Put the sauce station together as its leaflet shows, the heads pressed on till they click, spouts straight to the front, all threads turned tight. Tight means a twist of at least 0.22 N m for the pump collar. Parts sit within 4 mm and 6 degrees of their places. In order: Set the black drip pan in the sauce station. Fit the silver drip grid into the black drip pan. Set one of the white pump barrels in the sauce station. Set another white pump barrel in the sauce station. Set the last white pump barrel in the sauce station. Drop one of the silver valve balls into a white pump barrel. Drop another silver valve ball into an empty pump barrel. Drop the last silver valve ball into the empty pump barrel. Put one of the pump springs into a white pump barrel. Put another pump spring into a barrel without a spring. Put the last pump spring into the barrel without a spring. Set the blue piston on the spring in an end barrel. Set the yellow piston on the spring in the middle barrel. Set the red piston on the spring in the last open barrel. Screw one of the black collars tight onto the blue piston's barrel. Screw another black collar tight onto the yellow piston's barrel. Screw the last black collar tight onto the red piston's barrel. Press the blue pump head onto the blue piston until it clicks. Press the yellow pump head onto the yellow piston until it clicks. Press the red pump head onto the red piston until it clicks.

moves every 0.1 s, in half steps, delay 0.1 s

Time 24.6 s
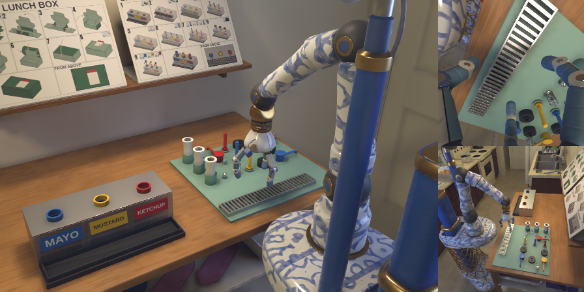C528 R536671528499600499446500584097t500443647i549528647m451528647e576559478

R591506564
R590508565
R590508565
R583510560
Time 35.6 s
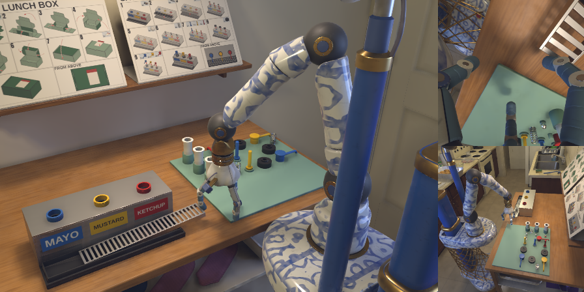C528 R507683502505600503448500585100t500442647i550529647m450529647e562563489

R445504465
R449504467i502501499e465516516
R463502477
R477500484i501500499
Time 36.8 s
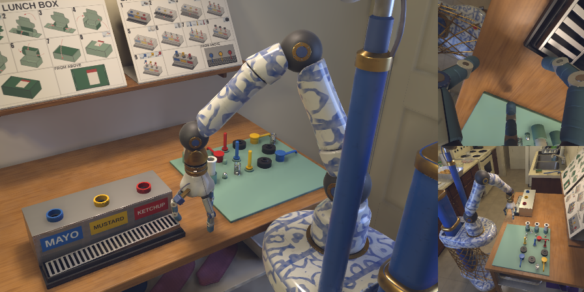C528 R490684492505600503448500585100t500442647i550529647m450529647e549568493

R500494500i501500499
R505484504i499500499
R509468506
R512456507
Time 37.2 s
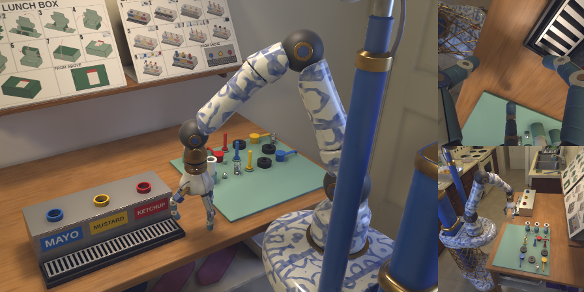C528 R491682492504600503448500585100t500442647i551529647m450529647e550568492

R508448504
R504448502
R500460500
R500474500
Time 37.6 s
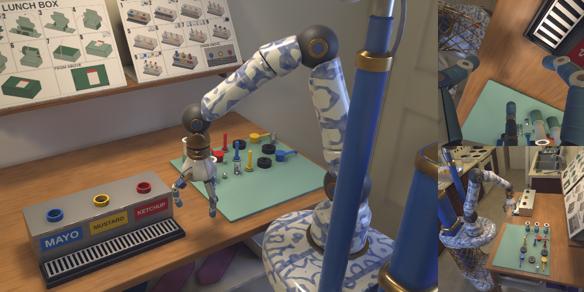C528 R492672493504600503448500585100t500442647i551529647m450529647e557564488

R498488501
hold
hold
hold
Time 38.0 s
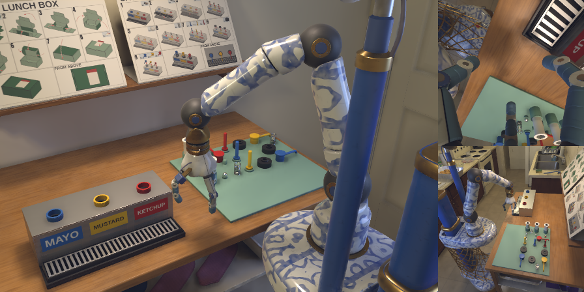C528 R492669493504600503448500585100t500442647i551529647m450529647e558564487

R502496499
R500482500e499482503
R500464500e501464504
R500452500e501454502
R500448500e503454498
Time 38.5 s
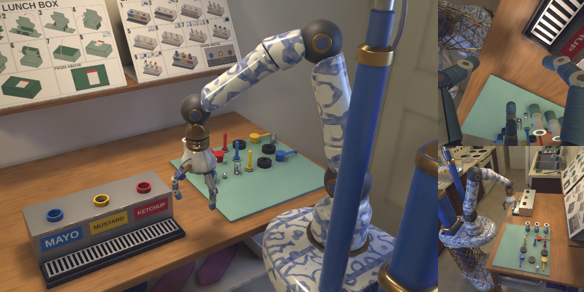C528 R492665493504600503448500585100t500442647i551529647m450529647e558560487

R500448500e503454498
R501460502e498458501
R501476502e493466504
R500490500
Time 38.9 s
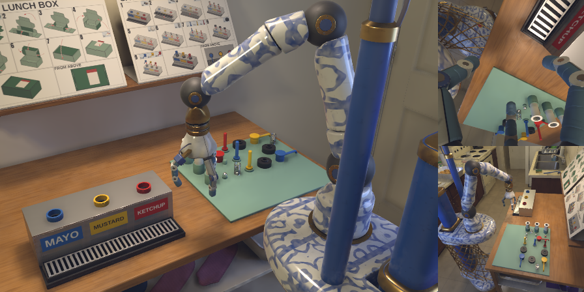C528 R492655493504600503448500585100t500442647i551529647m450529647e559550487

hold
hold
hold
hold
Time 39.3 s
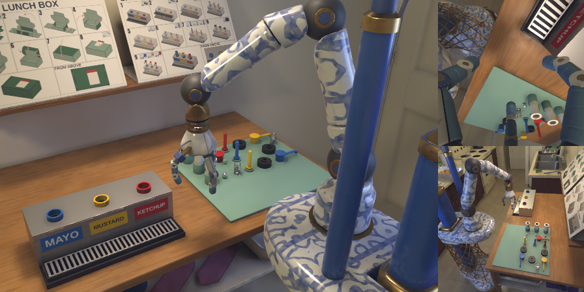C528 R492654493504600503448500585100t500442647i551529647m450529647e558548487

R500500500 B501503500
B505513500
B511527500
B517540500
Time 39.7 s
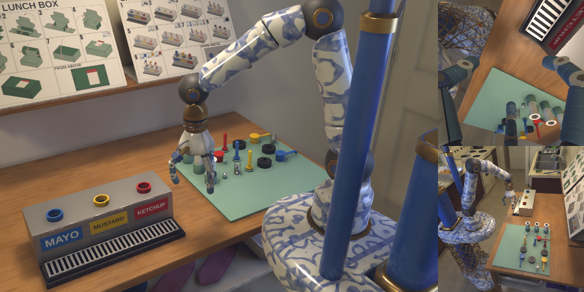C528 R489654492504600503448500585100t500442647i551529647m450529647e556548487

B520548500
B520549500
B517543500
B513532500
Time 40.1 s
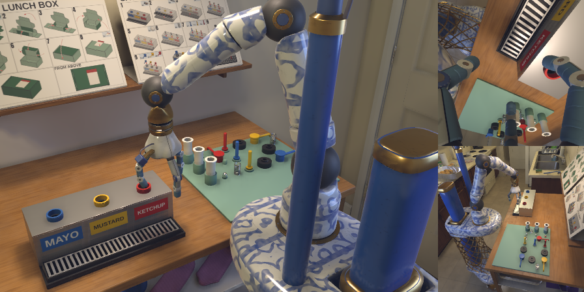C528 R467654488505600503448500585100t500442647i551529647m450529647e536548483

B507518500
hold
hold
hold
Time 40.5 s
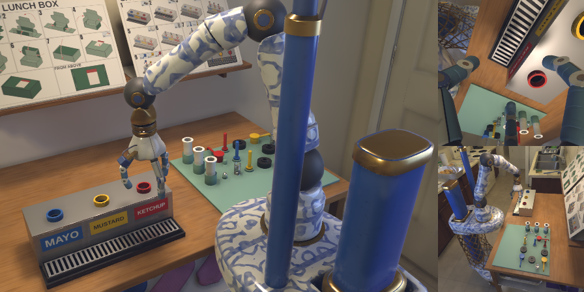C528 R461654487505600503448500585100t500442647i551529647m450529647e527548481

hold
hold
hold
R506500508t500503500i497499500m502498500
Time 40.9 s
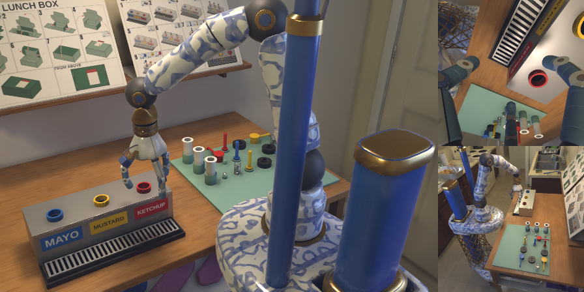C528 R461654487504600503448500585100t500442647i551529647m450529647e527548481

R511500519t500509500i492496500m507496500
R523502538t500511500i490494500m510494500
R531502554t500509500i490494500m510494500
R544504572t500505500i490494500m510494500
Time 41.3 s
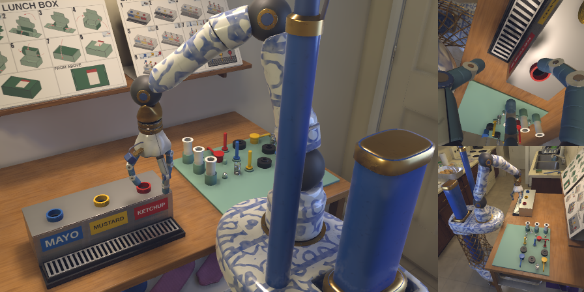C528 R464654492504600503448500585082t500451647i542524647m457525647e529548481

R549504583499500503500t500508500i490495500m510494500
R553504590t500510500i495498500m505498500
R553504590499500503500t500505500i496498500m504498500
R554504591498500501500i499499500m501499500
